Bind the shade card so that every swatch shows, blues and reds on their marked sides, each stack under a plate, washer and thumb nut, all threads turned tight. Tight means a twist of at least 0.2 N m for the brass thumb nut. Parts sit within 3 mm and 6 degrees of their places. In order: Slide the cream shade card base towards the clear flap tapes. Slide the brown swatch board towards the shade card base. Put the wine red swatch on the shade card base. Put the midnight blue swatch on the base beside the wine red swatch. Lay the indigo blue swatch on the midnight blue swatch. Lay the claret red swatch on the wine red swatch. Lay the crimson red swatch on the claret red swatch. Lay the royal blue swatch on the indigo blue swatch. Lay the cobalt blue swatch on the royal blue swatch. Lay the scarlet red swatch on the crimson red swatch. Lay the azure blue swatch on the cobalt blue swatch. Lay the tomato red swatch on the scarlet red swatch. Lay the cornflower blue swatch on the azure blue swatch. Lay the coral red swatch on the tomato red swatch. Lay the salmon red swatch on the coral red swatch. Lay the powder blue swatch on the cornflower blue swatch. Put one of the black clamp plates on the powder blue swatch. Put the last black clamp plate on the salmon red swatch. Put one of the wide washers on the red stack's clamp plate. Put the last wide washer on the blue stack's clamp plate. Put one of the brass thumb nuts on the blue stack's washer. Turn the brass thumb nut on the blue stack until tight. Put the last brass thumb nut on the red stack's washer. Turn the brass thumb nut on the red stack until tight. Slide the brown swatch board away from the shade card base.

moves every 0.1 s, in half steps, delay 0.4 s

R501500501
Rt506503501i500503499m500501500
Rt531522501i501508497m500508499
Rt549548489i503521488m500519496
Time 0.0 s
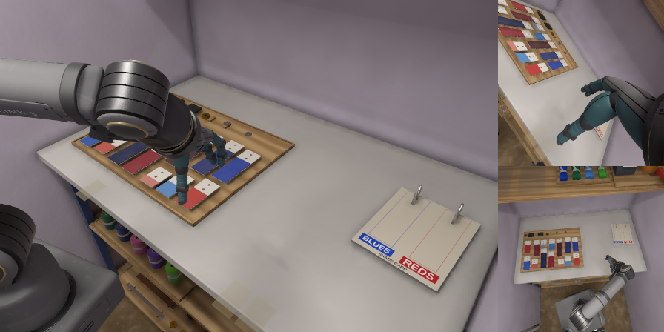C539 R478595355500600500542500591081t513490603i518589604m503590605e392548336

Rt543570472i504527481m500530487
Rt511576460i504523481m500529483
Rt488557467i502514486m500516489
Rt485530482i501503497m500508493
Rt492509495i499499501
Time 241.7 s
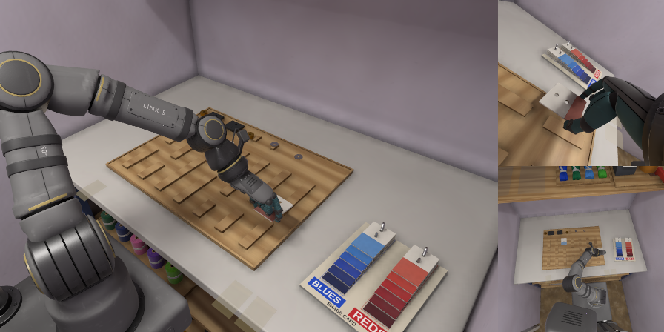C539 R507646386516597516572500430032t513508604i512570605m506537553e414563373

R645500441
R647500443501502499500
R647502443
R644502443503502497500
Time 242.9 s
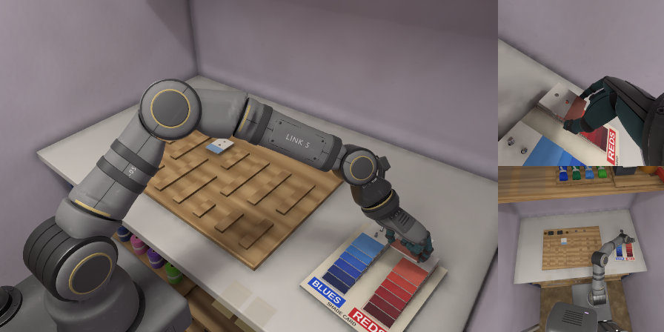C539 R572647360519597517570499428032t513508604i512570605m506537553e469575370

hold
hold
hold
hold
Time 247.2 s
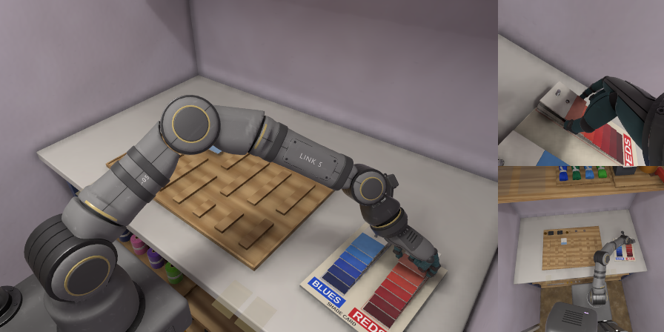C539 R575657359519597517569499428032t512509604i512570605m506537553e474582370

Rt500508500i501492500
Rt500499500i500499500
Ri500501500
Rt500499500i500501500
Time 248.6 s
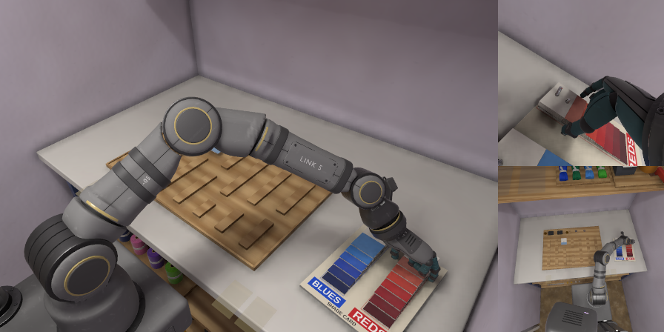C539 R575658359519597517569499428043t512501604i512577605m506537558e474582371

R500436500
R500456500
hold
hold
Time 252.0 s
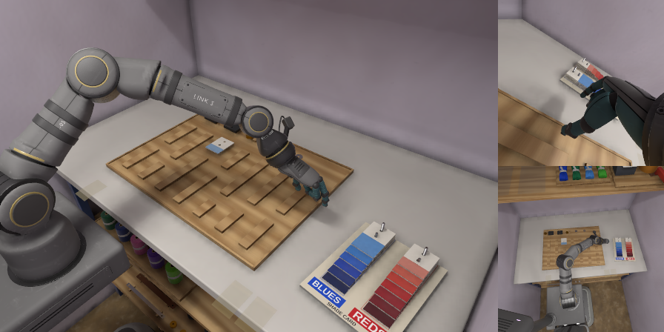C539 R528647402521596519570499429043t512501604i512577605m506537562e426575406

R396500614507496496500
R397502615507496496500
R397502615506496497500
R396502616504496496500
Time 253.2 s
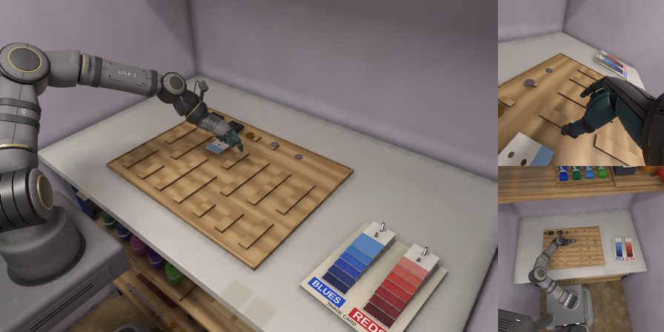C539 R479648457528591529575499434043t512501604i512577605m506537562e384577420

R489532514
hold
hold
hold
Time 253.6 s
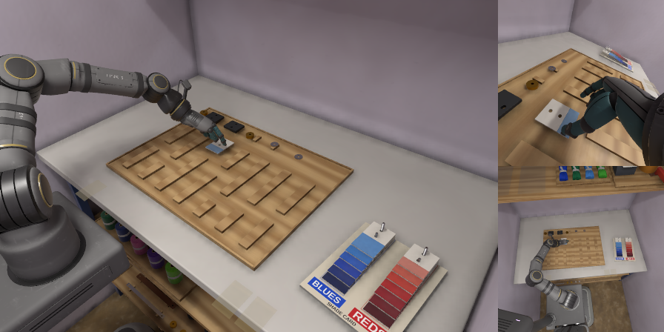C539 R468654469529590532576499434043t512501604i512577605m506537562e377583423

hold
hold
hold
R503500497
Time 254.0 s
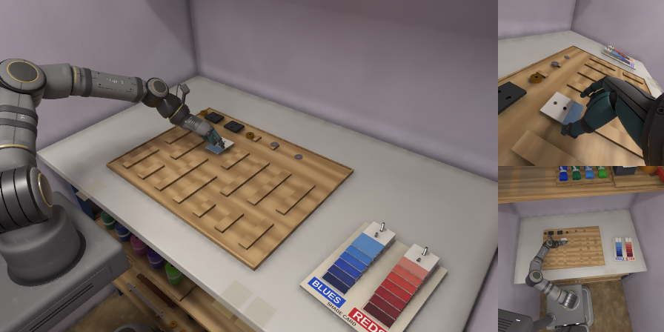C539 R467657471529590532576499435043t512501604i512577605m506537562e376586424

hold
R503498497
hold
hold
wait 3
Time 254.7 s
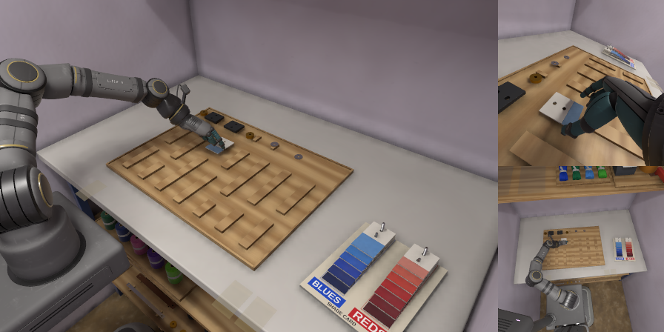C539 R467657470529590532576499435043t512501604i512577605m506537562e376586424

R503508497
R504518496
R503526494
R504526496
R503522497
R501518499
hold
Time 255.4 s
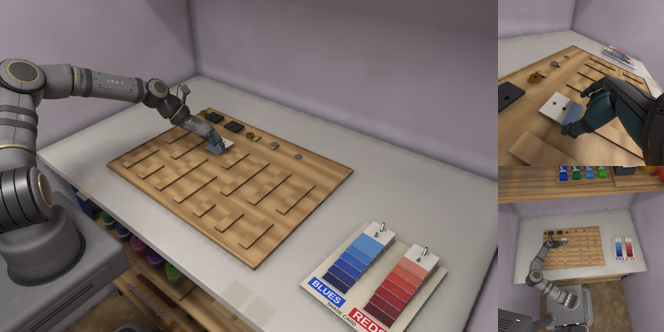C539 R467657470529590532576499435043t512501604i512577605m506537562e376586424

hold
hold
hold
Rt500502500i500498500
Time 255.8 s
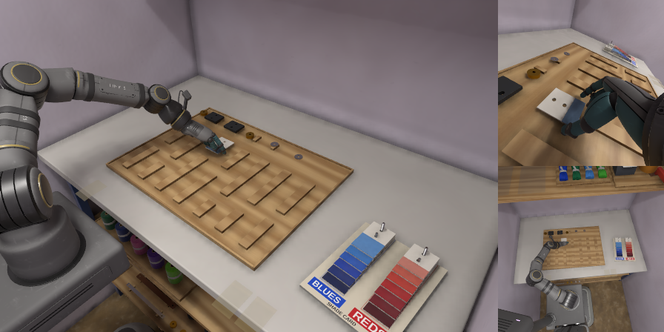C539 R468661470529590532576499435043t512501604i512577605m506537562e376588425

Rt500508500i500492500
Rt500502500i500498500
Rt501507500i501494500m500500499
Rt500502500i500498500m499500500
Rt500503500i500496500
Ri500497500
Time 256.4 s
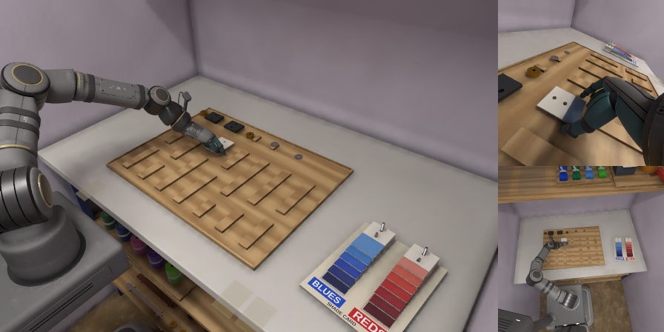C539 R467662470529590532576499435040t512503605i512574605m506537562e376589425

Rt501508500i501491500m500500498
Rt501514499i501486499m501500497
Rt501515499i501486499
Rt501516498i501485498m500500497
Rt501516498
Ri502484498m500500497
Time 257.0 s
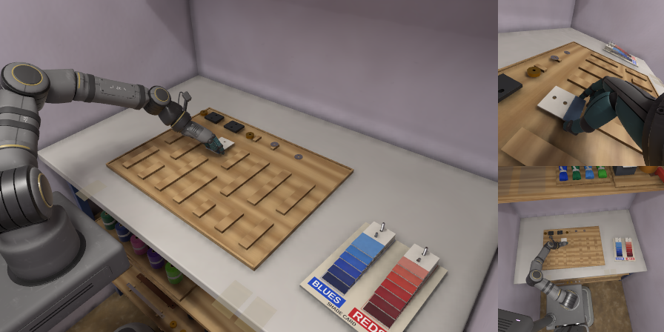C539 R467662470529590532576499435034t513507605i513570606m505537561e376589425

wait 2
R501484499m500500498
R501468499
R501446499
R501432499m500501498
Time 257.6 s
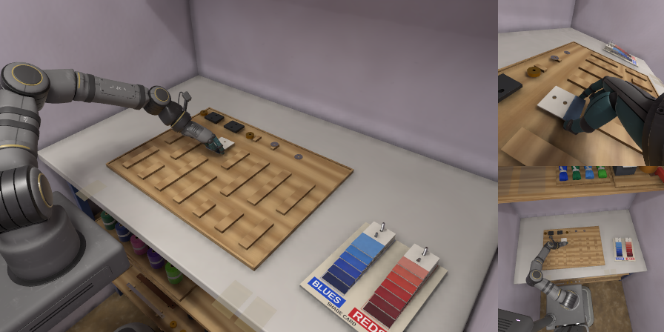C539 R467662470529590532576499435032t513508604i513569606m505537556e376589425

R501428499
R503434500
R501456499
R503476500
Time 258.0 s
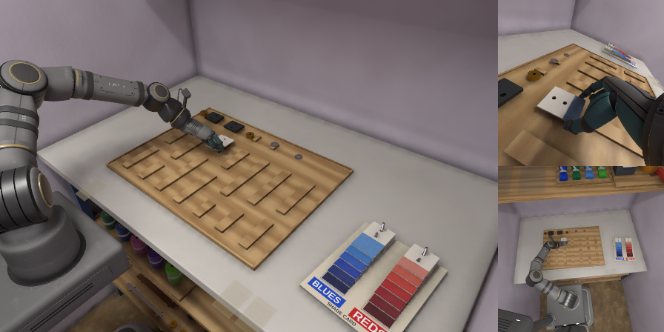C539 R467658470529590532576499435032t513508604i513569606m505537555e376587424

hold
hold
R501498499
hold
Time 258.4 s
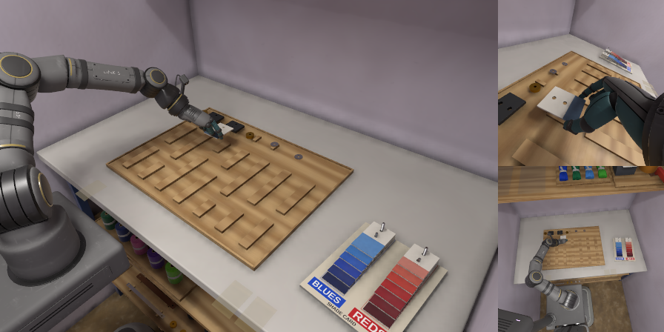C539 R467648470529590532576499435033t513508604i513569606m505538553e376582421

B500498500
B500494500
B500492500
hold
hold
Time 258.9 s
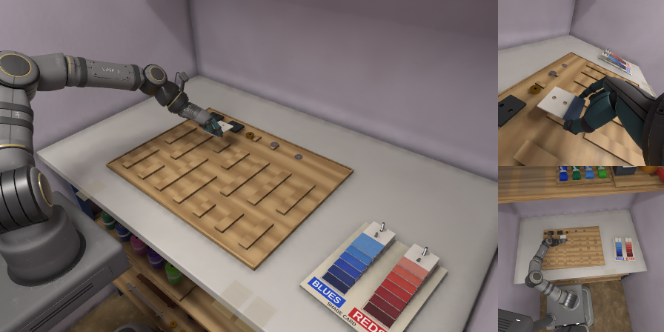C539 R467647470529590532576499435033t513508604i513569606m505538553e376581421

hold
R515500484
R535498464
R562498437500502500500
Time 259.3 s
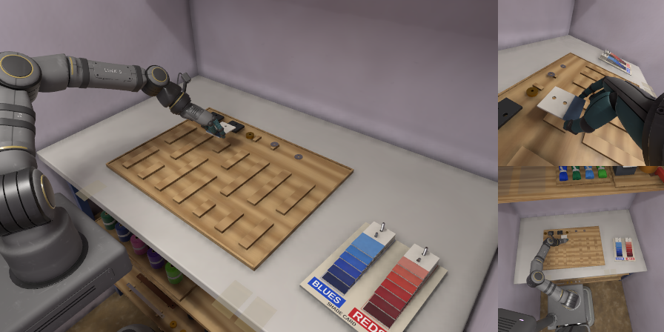C539 R469647468529590532576499435033t513508604i513569606m505538553e378581420

R579498418
R594500402501504499500
R601500395
R604500392501504499500
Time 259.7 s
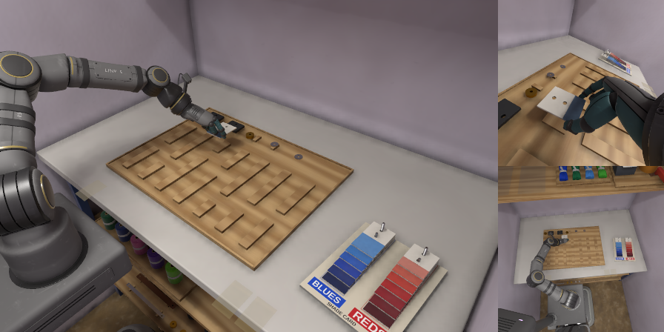C539 R471647467529590532576499435033t513508604i513569606m505538553e378581420

R606498391501504499500
R607498389t502516499i500484498
R607498389501504499500
R607500389
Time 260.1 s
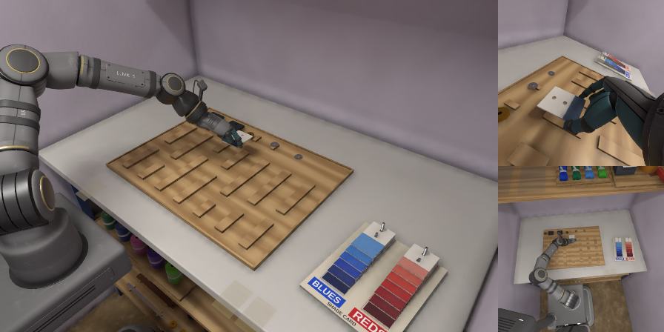C539 R484647453530590532575499434033t513508604i513569606m505538553e385577419

R607498389501504499500
R606498391
R606498391501504499500
R604498389
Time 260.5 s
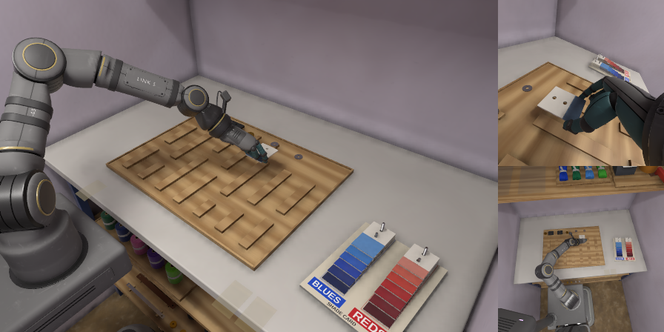C539 R500647436531590532574499433033t513508605i512569606m505538553e397573417

R606500388501504499500
R606498388
R607498389501504499500t499516498
R607498389
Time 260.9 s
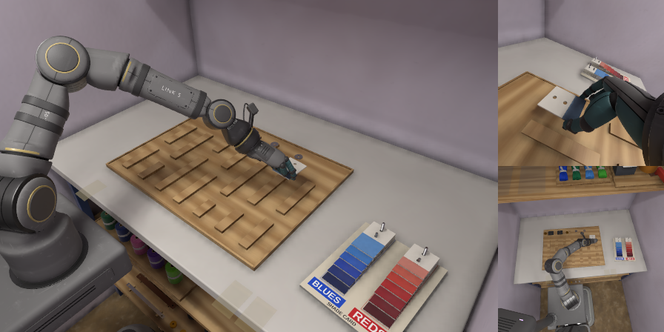C539 R517647419532589532573499431033t514508605i512569605m505538553e412571411

R606498391501504499500
R603500391
R597500396
R583504410501502499500
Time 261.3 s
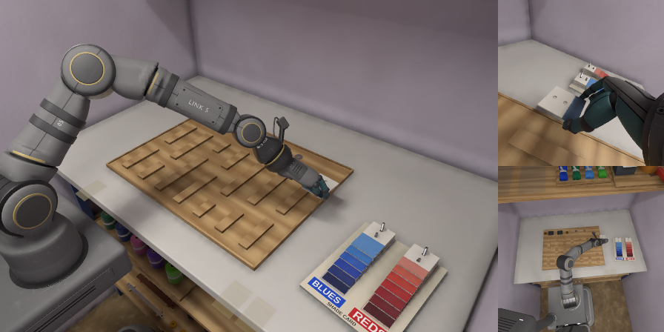C539 R534647402532589532572499430033t514508605i512569605m505538553e427572402

R565508429
R541512456
R521514479
R507514493
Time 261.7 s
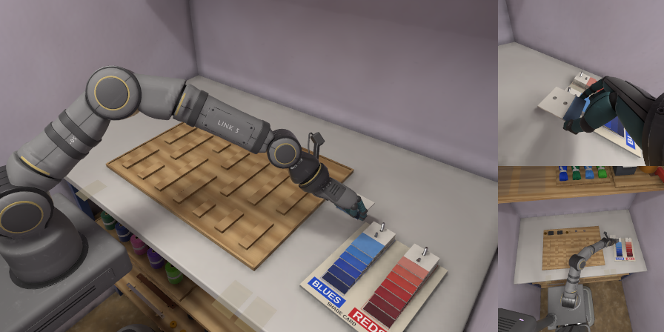C539 R550647385533589532570499429033t513508605i512569605m505538553e441578390

R500512500
R500508500
hold
hold
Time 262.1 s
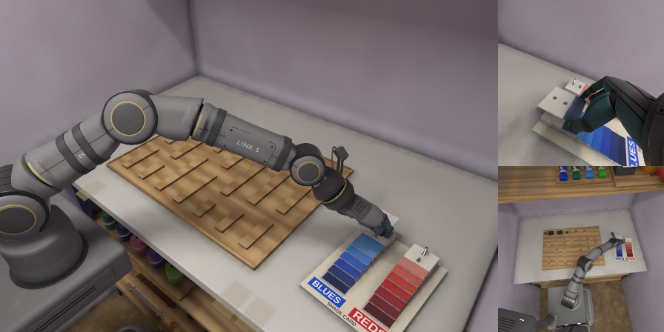C539 R558648376534589532570499429033t512508605i512569605m505538553e448584383

hold
hold
hold
hold
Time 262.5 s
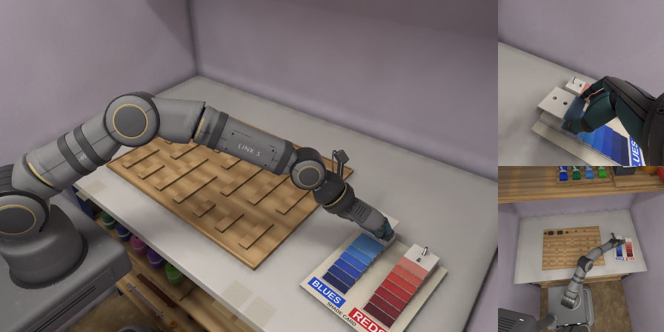C539 R559650376534588532570499429033t512508605i512569605m505538553e449584383

hold
hold
R499500501
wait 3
R496500499500502497500
R494502497
R494506497
R499510499501502499500
R500510500
R501510501
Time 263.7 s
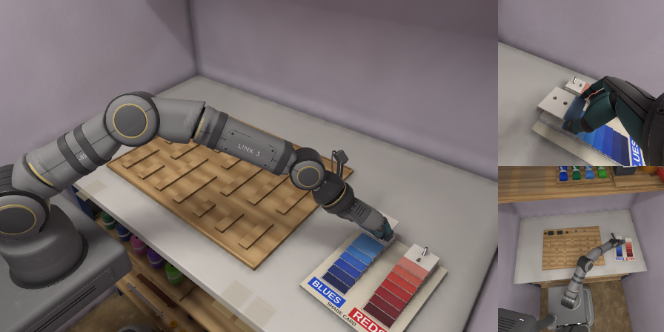C539 R558650376535588532570499428033t512508605i512569605m505538553e449584383

R500508500
R501506499t499516498i502484498
R499504499
R499504499
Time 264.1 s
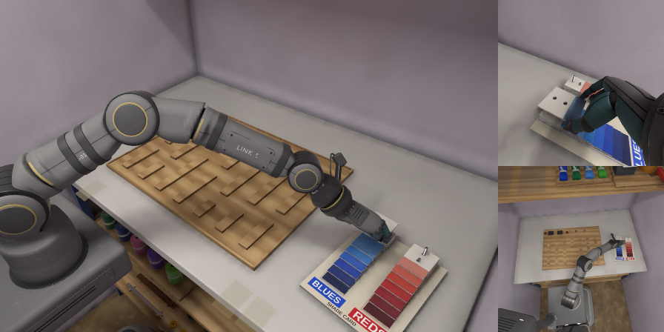C539 R558652376536588532569498428033t512508605i512569605m505538553e448584384

R497504503
R499504504
R500504503
R500504500
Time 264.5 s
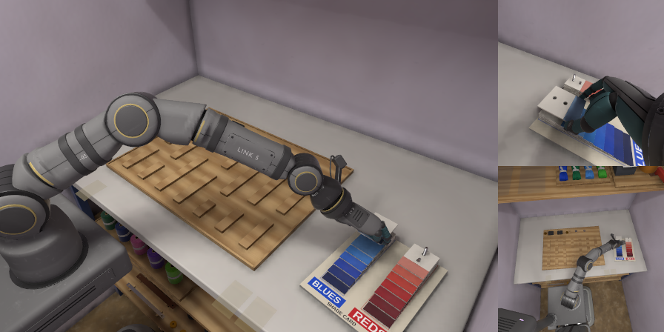C539 R558653376536588532569498428033t511508604i512569605m505538553e449585384

R501504499
R501504499t502516499
hold
R500502500
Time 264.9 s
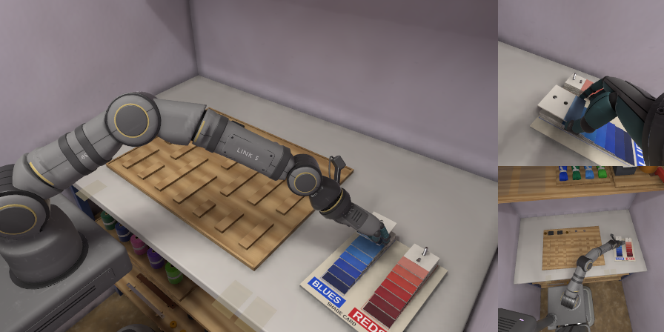C539 R558653376536588532569498428033t511508604i512569606m505538553e449585384

hold
hold
hold
R503498500
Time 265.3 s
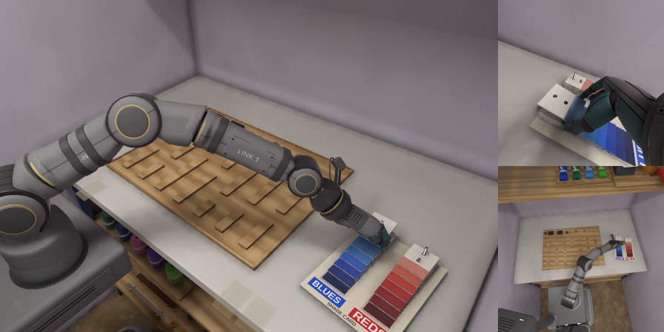C539 R558654376536588532569498428033t511508605i512569605m505538553e449585384

R504496501
R506496500
hold
R501500499
R499500499
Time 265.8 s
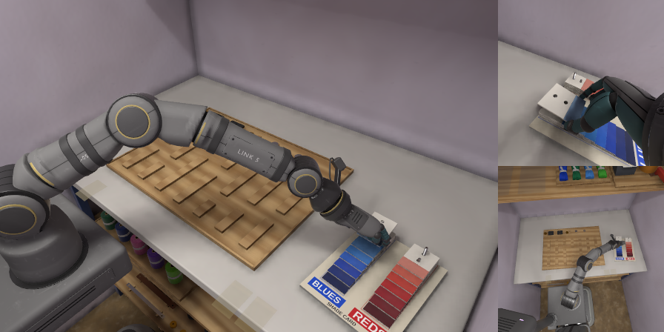C539 R558654376536588532569498428033t511508605i512569605m505538553e449586384

R497500500t502516498
R497500503
hold
R501500501
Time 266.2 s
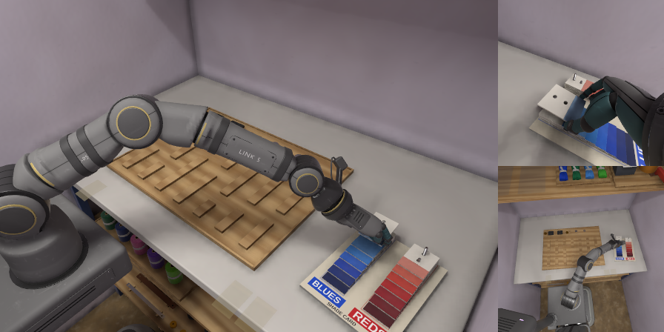C539 R559654376536588532569498428033t511508605i512569605m505538553e449586384

hold
R501502499
R500502500
hold
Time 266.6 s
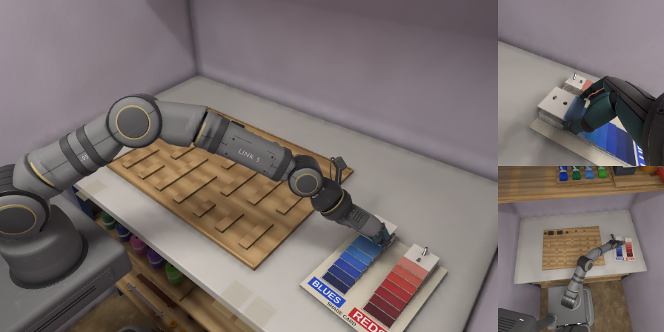C539 R558654376536588532569498427033t512508605i512569605m505538553e449586384

hold
hold
R500504500
R500508500
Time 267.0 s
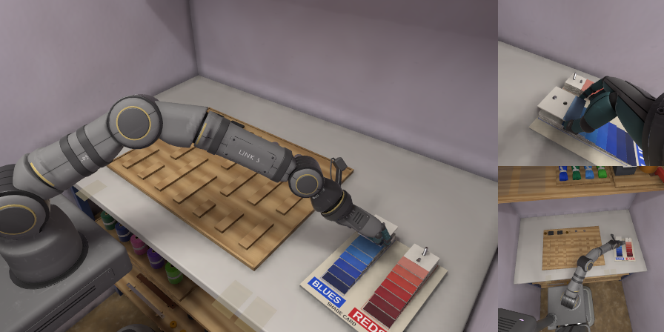C539 R559654376536588532569498428033t512508605i512569605m505538553e449586384

R499514499
R500518500
R500520500
R500518500
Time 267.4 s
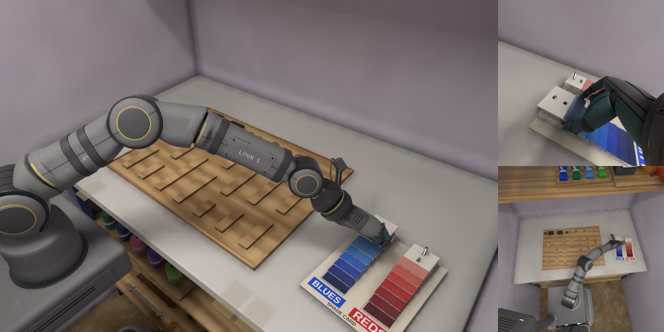C539 R559655376536588532569498428033t512508605i512569605m505538553e449586384

R500512500
hold
hold
hold
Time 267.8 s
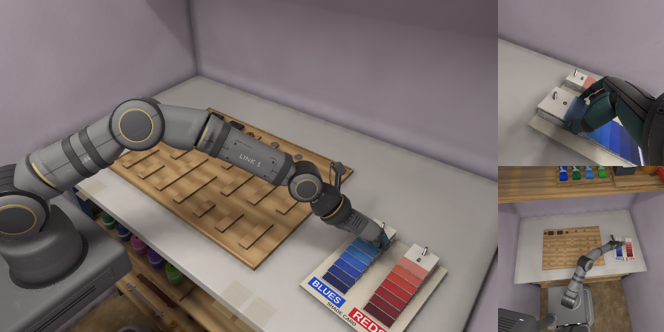C539 R559657376536588532569498428033t512508605i512569605m505538553e450587384

Rt501508500i501492500
Rt499500500i500499500
Rt500499500i500501500
Rt500498500i500502500
Rt500498500i500502500
Rt500497500i500503500
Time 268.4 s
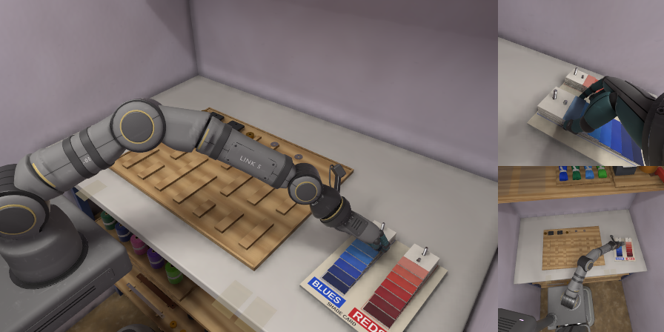C539 R558658376536588532569498428033t513508605i513569606m505538553e450588384

Rt500495500i500506500m500499503
Rm500500505
Rm500500505
Rt500499500m500500505
R497488503m500499504
R494468509m500499504
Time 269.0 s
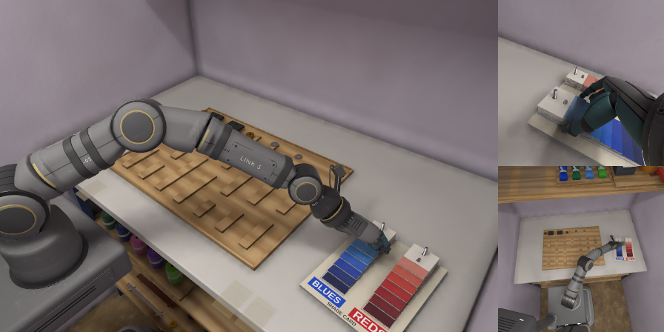C539 R559659376536588532569498428041t513503605i513575606m505537554e450588384

R482448527
R466438554500498500500
R447446582
R434462606501496499500
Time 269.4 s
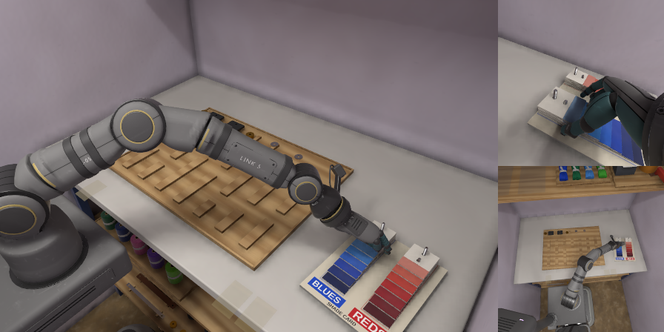C539 R558658376536588532569498428044t513501605i513577606m505537560e450588384

R423480621
R419490628
R416496631503498500500
R417498632
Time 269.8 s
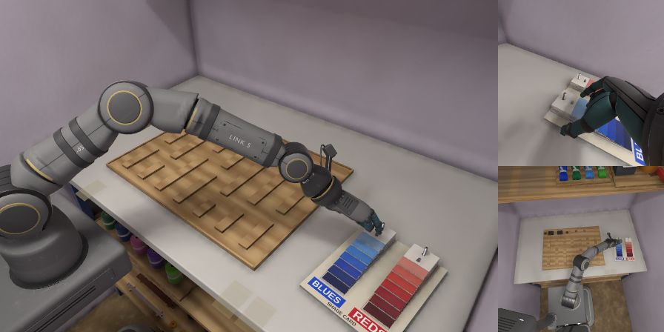C539 R553649384536588532569498428044t513501605i513577606m505536562e445582389

R419500631501496499500
R419500631
R417500629500496500500
R416500631e422514553
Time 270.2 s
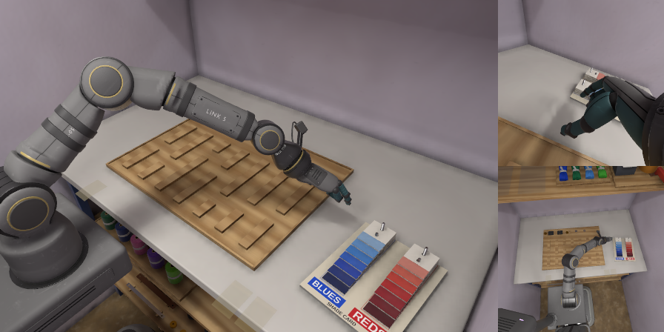C539 R540648404536587534571499429044t513501605i513577606m505537562e433577401

R416500631501496499500
R417500632
R419500631501496499500
R419500631
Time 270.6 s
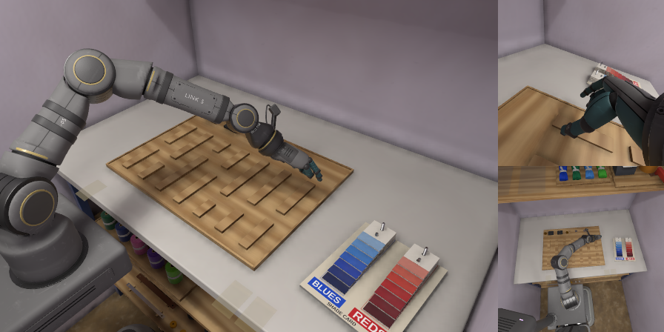C539 R527648425536587535572498430044t513501605i513577606m505537562e421578412

R417500629503498500500
R417500629503498500500
R417500629501496499500
R419500631501496499500
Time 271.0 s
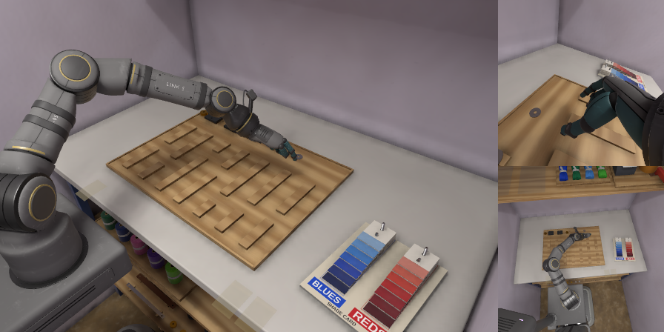C539 R514648445536586536573498432044t513501605i513577606m505537562e409581420

R419500631501496499500
R417502629
R419508628503496500500
R421516625
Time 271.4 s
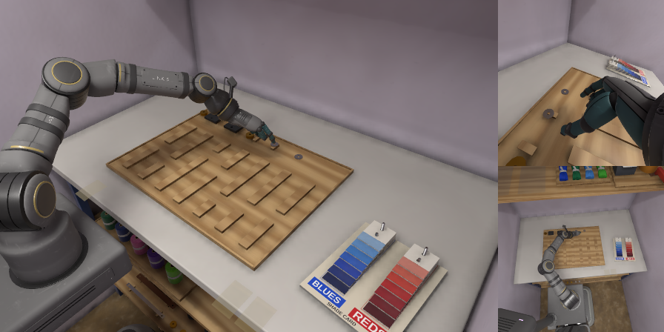C539 R501648466536586537574499433044t513501605i513577606m505537562e400587424

R433528605
R449540579
R468542550
R485534524
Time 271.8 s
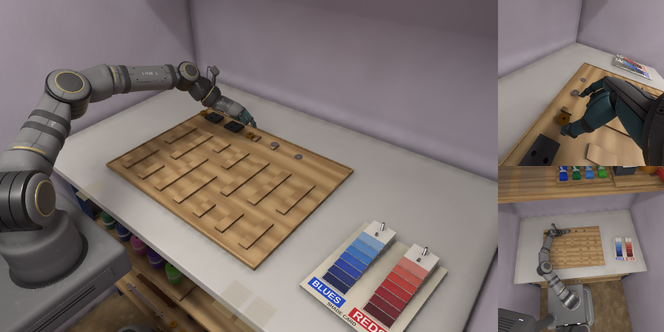C539 R488648486536585538575499434044t513501605i513577606m505537562e397594427

R496522510
R500510503500498500500
hold
hold
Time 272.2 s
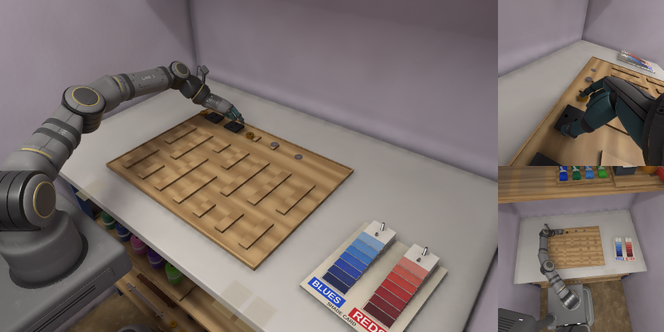C539 R480654499535585539575499434044t513501605i513577606m505537562e401605429

hold
hold
hold
R503498497
